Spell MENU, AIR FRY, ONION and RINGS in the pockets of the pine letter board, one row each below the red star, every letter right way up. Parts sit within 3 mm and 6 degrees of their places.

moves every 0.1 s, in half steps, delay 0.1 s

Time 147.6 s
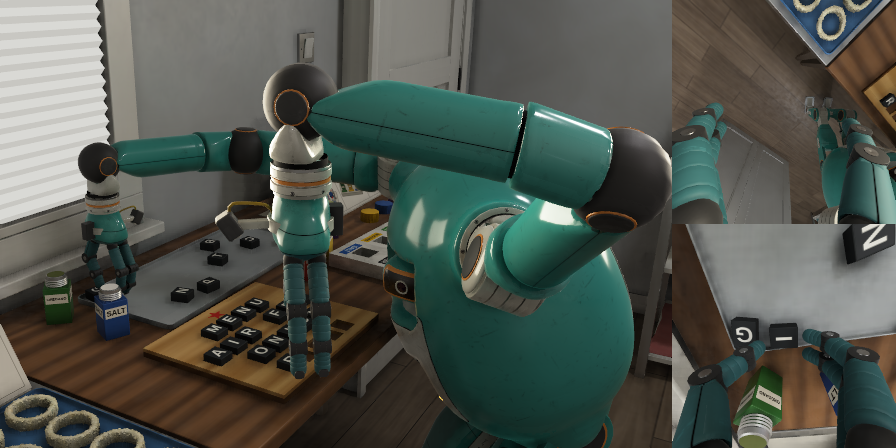C519 R397639563500600500583500444041t500471645i512528647m488528647e456585608 L493587420500600500483500599126t500575645i512426647m488426647e565543409

hold
R501500498
hold
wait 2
R502512501
R506522500500502500500m500499500
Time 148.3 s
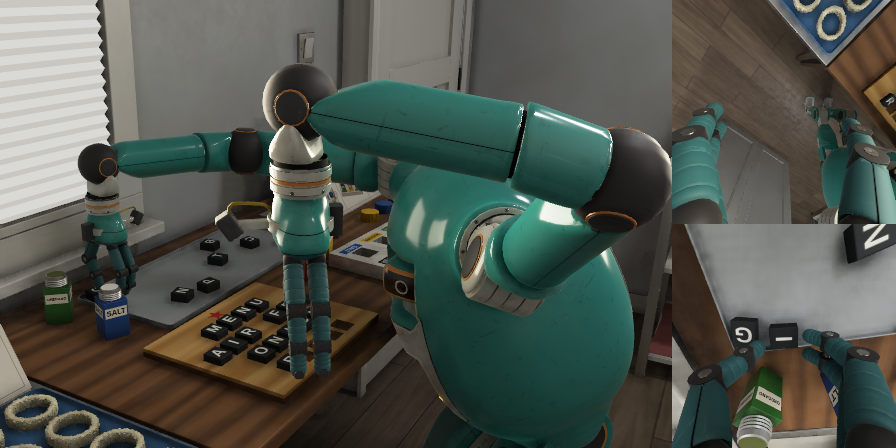C519 R397640563500600500583500444041t500471645i512528647m488528647e456586608 L493587420500600500483500599126t500575645i512426647m488426647e565543409

R504526501t500504499i500497499m500497499
R500522500t500503500i500497500m500496500
R500514500t500505500i500495500m500495500
hold
Rt500499500i500495500m500496500
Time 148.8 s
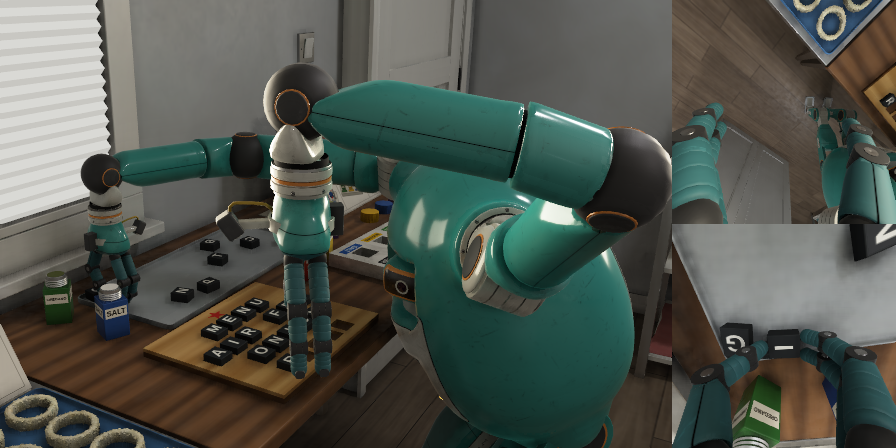C519 R398644563500600500582500443034t500474645i512525647m488525646e456588608 L493587420500600500483500599126t500575645i512426647m488426647e565543409

Rt500502500i500499500m500499500
Rt500506498i500496499m500496499
Rt500512497i500494498m500493499
Ri500493498
R499502502t500511497i500492498m500492498
R499490502m500491498
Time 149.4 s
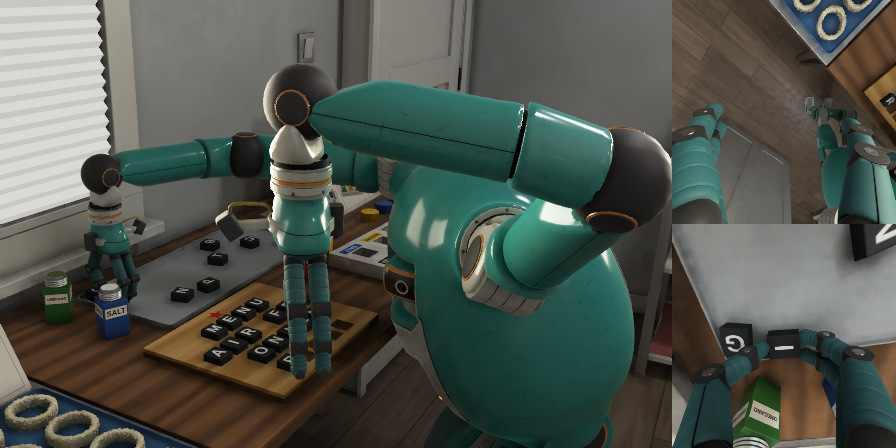C519 R398644562500600499582500443032t500476645i512524647m488524646e456588609 L493587420500600500483500599126t500575645i512426647m488426647e565543409

R500474500
R509458495
R522454489e501472507
R548464476e507474520
R578476460500498500500
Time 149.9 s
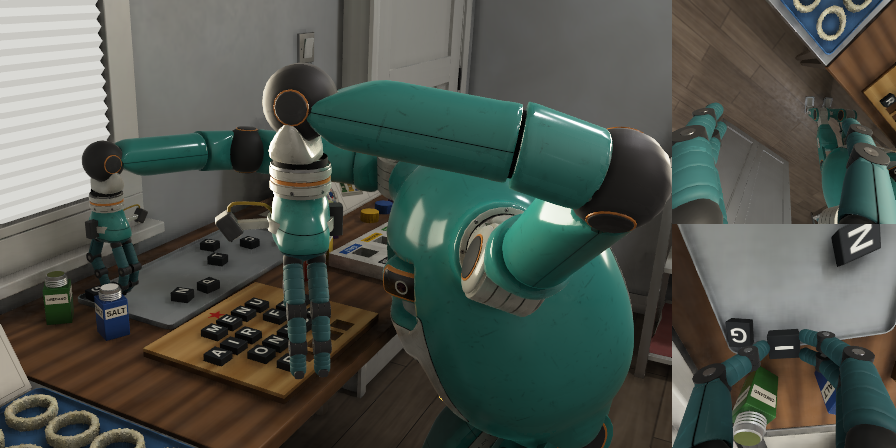C519 R400637562500600500582500443031t500476645i512524647m488524646e457584609 L493587420500600500483500599126t500575645i512426647m488426647e565543409

R605482447
R621484441501498498500
R626484438499496497500e503488508
R626486438e500486496
R626490438499498497500
